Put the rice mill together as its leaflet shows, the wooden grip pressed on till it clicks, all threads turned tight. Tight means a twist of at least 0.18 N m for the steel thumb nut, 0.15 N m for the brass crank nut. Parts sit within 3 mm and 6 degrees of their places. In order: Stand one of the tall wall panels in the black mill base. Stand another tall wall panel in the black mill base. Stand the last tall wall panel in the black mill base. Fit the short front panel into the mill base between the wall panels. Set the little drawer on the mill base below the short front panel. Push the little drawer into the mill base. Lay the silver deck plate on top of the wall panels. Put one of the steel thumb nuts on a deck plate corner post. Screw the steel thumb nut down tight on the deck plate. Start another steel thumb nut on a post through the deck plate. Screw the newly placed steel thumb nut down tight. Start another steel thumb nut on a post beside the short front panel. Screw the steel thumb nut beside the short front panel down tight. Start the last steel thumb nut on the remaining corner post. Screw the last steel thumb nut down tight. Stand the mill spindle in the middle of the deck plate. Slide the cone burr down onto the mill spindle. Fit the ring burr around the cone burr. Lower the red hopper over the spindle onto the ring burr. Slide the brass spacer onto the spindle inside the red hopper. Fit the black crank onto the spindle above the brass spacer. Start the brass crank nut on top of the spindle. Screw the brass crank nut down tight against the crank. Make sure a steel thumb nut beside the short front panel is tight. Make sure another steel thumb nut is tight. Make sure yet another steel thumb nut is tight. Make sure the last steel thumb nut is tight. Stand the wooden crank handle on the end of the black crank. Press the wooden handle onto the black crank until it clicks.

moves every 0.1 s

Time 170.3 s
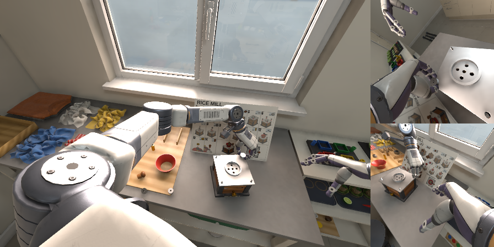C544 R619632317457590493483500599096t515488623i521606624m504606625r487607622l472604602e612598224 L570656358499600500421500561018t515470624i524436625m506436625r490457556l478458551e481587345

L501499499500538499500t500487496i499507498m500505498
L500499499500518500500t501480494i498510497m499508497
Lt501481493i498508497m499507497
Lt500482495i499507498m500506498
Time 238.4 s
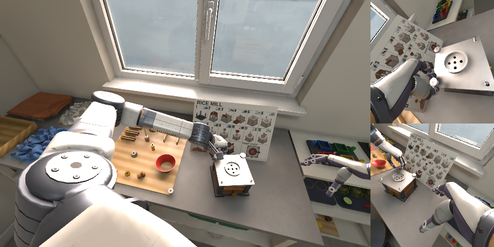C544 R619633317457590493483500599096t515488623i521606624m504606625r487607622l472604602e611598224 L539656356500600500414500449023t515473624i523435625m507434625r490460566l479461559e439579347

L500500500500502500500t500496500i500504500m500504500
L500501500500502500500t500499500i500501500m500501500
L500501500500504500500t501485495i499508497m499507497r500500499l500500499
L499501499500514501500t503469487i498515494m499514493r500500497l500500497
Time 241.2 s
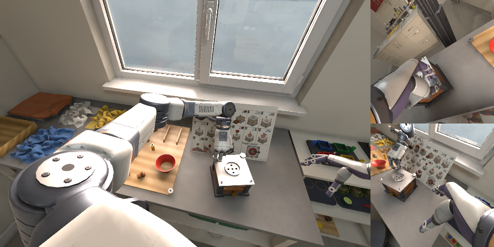C544 R619633317457590493483500599096t515488623i521606624m504606625r487607622l472604602e611598224 L538656357500600500508500600016t518469624i524438625m506438624r490457556l478458551e476582349

Lt494478491
L500500499500503500500
L500500499500514500500
L500500499500523500500t493477491
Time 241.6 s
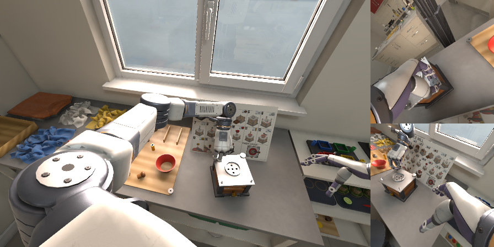C544 R619633317457590493483500599096t515488623i521606624m504606625r487607622l472604602e612598224 L538656357500600500513500599016t518469624i524438625m506438624r490457556l478458551e477582348

L501499499500520501500t493475490i498512496m500510496
L501499499t493474489
L501499499500503500500t492474490
Lt492475490i498510497
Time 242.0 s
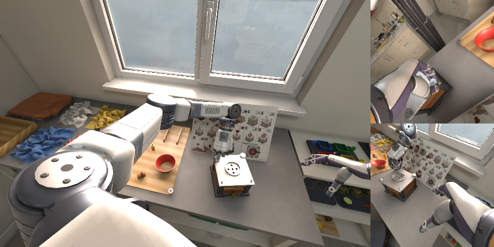C544 R619633317457590493483500599096t515488623i521606624m504606625r487607622l472604602e611598224 L538656357499600500529500596015t519469624i524440625m506437625r490457556l478458551e481581348

Lt491476491i498509497
L501500499500509500500t491477491m500510496e507497499
L501500499500521500500t490479492i499508497m500509496
L502500499500523500500t489481493i499507498m500508497
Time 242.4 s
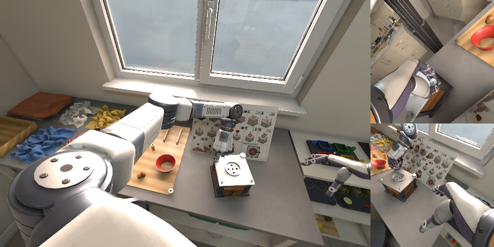C544 R619632317457590493483500599096t515488623i521606624m504606625r487607622l472604602e612598224 L538656357500600500539500592015t519469624i523440625m505437625r490457556l478458551e484581347

L502500499500514500500t490482493i499506498
Lt490482493i499506498
Lt496484494m501506497
Lt497484495
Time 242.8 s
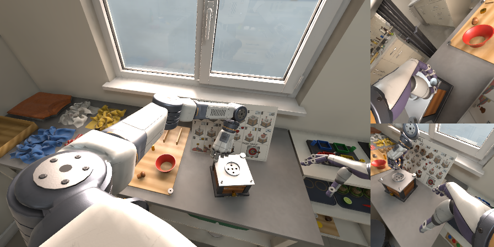C544 R619633317457590493483500599096t515488623i521606624m504606625r487607622l472604602e611598224 L538656357500600500550500587016t512469624i524439625m505438625r490457556l478458551e486580347

Lt498488496i499505498m501504498
Lt499496499i500501500m500501500
L499500499500499500500t500501500i500499500m499499500
L499500500500498500500t499503500i500497500m499497500
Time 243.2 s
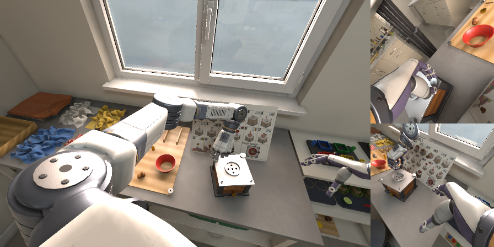C544 R619632317457590493483500599096t515488623i521606624m504606625r487607622l472604602e611598224 L538656357500600500550500587018t513471624i525438625m505437625r490457556l478458551e486580347

L499500500500493500500t500505500i500493500m500494500r500500501
L499500500500475500500t501504500i499493500m501493501r500503503l500501501e482500504
L499500499501456500500t502503500m501496501r500502506l501502505
L499500500500444500500r500501504l500502504
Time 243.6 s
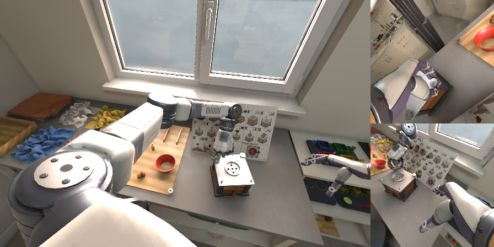C544 R618633317457590493483500599096t515488623i521606624m504606625r487607622l472604602e611598224 L538656357500600500523500597030t513476624i524431625m506430625r490460559l478459553e480581348

L499500500500441499500r500500503l500500504e445502506
L499499500500439499500r500500502l500501504
L500499499500444499500r500500502l501501504
L500499498499463499500t501500500r500500502
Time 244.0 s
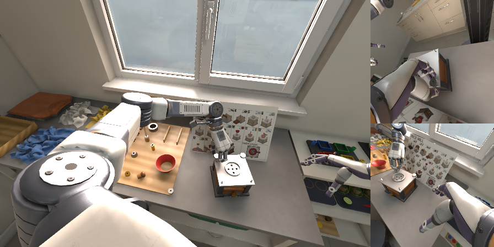C544 R619632317457590493483500599096t515488623i521606624m504606625r487607622l472604602e612598224 L538656357499600500449499586031t514476624i523430625m506430625r490460563l478461558e459581350

Lr500500502
Lr500500502
L501501501500500500500r500500502
Lm500501500
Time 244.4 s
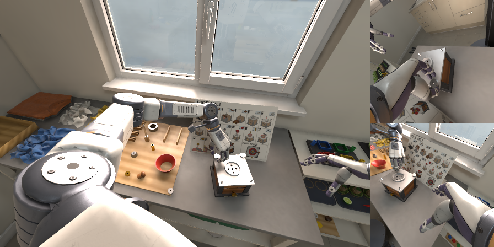C544 R619633317457590493483500599096t515488623i521606624m504606625r487607622l472604602e611598224 L538656357500600500438500578031t515476624i523430625m506430625r490460565l479461559e455581349

Lt500491500i500504500m500505500
L499500500500501500500
L500500500500502500500t500497500i500504500m500505500
L501500500500503500500t500503500i500504500m500505500
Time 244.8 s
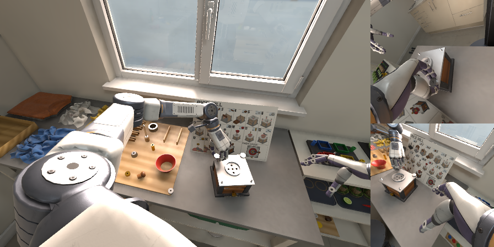C544 R619632317457590493483500599096t515488623i521606624m504606625r487607622l472604602e612598224 L538656357500600500438500579021t515471624i523434625m506434626r490460566l479461559e456581349

L501500500500503500500i500504500m501500500
L500500500500503500500i500504500
L499500500500510500500t501483495i499506498m500508496r500500499l500500499
L499500501500522500500t503471490i498511496m499515494r500500497l500500497e522499502
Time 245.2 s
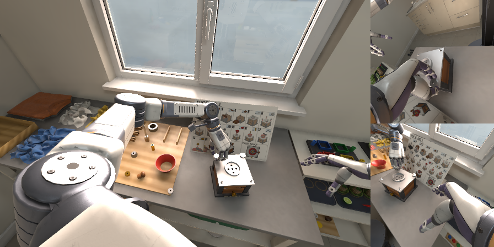C544 R619633317457590493483500599096t515488623i521606624m504606625r487607622l472604602e611598224 L538656357500600500442500581022t515474624i523438625m507435626r490460566l479461559e457582350

L500500501500532500500t502479494i499507497m499511496l501500497
L501500501500535500500t501477493i499509497m499513495r500500497
L501500500500528500500t498474490i498512495m500515493r500500497l501499497
Lt497470487i498514494m500516492
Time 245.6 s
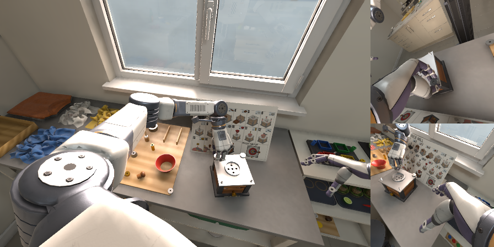C544 R618632317457590493483500599096t515488623i521606624m504606625r487607622l472604602e611598224 L538656357501600499481501598015t520469624i524438625m505438625r490460562l479461556e468582349

Lt497468485i498516494m500516492r500500497l500500498
Lt497465483i497517493m500517492r500499497l500500498
Lt496465482i497517493m500518491l500500498
L498500499500503501500t495468485i497516494m500517492r500499498l500499498
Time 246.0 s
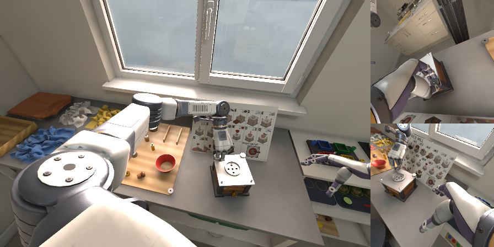C544 R619632317457590493483500599096t515488623i521606624m504606625r487607622l472604602e611598224 L539656357501600500485501599015t520468624i523439624m506438625r490459558l479460553e470582349

L499500499501514501500t494470486i498515494m500516493r499499498
L499500499500523500500t494472487i498513495m500515493l500499499
L500500500500519500500t493474489i498511496m500514494r500499499l500499499
L501500500500509500500t492476490i498508497m499513494r500499499
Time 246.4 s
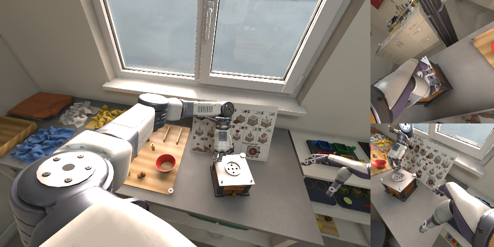C544 R619632317457590493483500599096t515488623i521606624m504606625r487607622l472604602e612598224 L538656357500600500506500600014t520468623i524440624m507438625r490458556l478459551e476582349

Lt491478491i498507497m499512494r500498499
Lt491479492i499507498m499512495
Lt490478491i499508497
L502500500500508500500t491476490i499509497m500514494e509497499
L502500500500520500500
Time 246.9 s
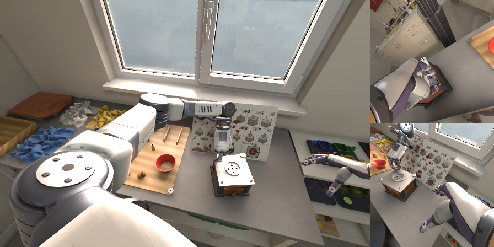C544 R619632317457590493483500599096t515488623i521606624m504606625r487607622l472604602e612598224 L538656357500600500510500600014t519468623i524440624m506437625r490457556l478459551e477582349

L503500500500523500500t491475489m500515493
Lt491475489
Lt489475489m499516492
Lt488476490
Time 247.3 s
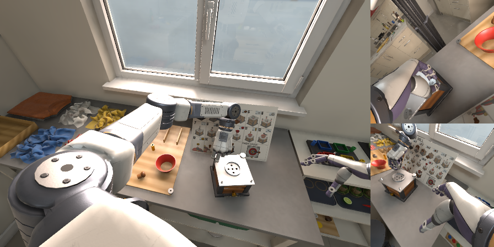C544 R619632317457590493483500599096t515488623i521606624m504606625r487607622l472604602e612598224 L538656357499600500529500596012t520466623i524442623m506437625r490457556l478459551e481581348

Li499506498
Lt491484494i499504499m501512495
L503499499500501499500t497496499i500501500m501504499
Lt500502500i500499500m500499500
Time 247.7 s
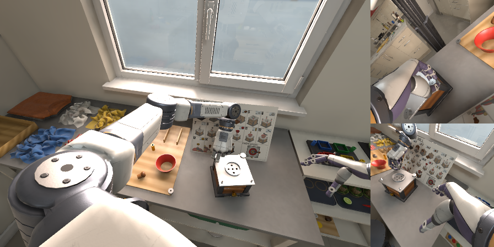C544 R619632317457590493483500599096t515488623i521606624m504606625r487607622l472604602e612598224 L538656357500600500529500596012t521467623i524442624m505437625r490457556l478459551e482581348

L503500499t499503500i500497500m500497500
L502498499t498506500i500494500m500495500
L502489499500497500500t495508501i500490501m501494500r500501502l501502503
L500481499500493500500t494508501i499490501r500502506l500502505
